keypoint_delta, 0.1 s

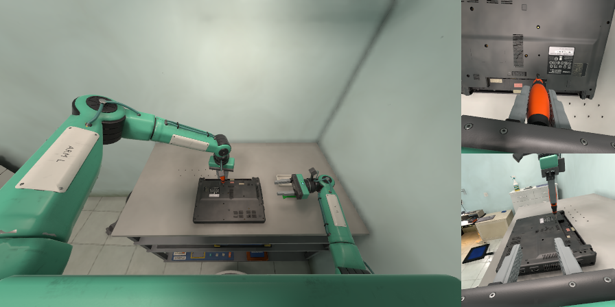R 227 640 389, -99 12 -1, -1 0 100, 50. L -40 629 449, 0 100 0, -99 0 13, 26. Base. Head 0 46. Camera 758, 0 72 69, 100 0 0

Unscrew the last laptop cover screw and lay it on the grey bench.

R500500500 L501500500530500506469500494 B500500500
